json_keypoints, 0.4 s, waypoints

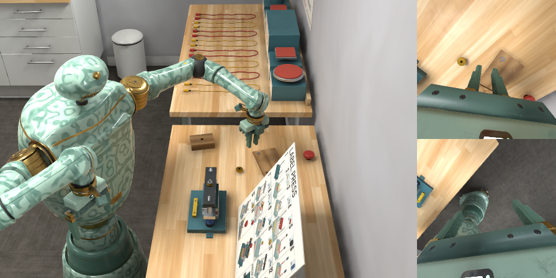R 359 -277 1143, 0 0 -100, 0 -100 0, 110. L 413 523 899, -8 2 -100, 39 92 -1, 23. Base. Camera 1171 -887 2147, -45 65 -61, 84 55 -3
{"right": {"points": [359.4, -277.5, 1263.1, 359.3, -212.4, 1143.1, 359.4, -342.4, 1143.0]}, "left": {"points": [423.1, 519.6, 1018.3, 421.7, 542.4, 898.5, 404.7, 502.7, 898.9]}, "base": [0.0, 0.0, 0.000]}

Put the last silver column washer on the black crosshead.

{"right": {"points": [359.4, -277.6, 1262.9, 359.3, -212.6, 1142.9, 359.3, -342.6, 1142.9]}, "left": {"points": [425.6, 570.7, 983.3, 424.8, 595.5, 863.9, 404.0, 557.6, 864.0]}, "base": [0.0, -0.1, 0.000]}
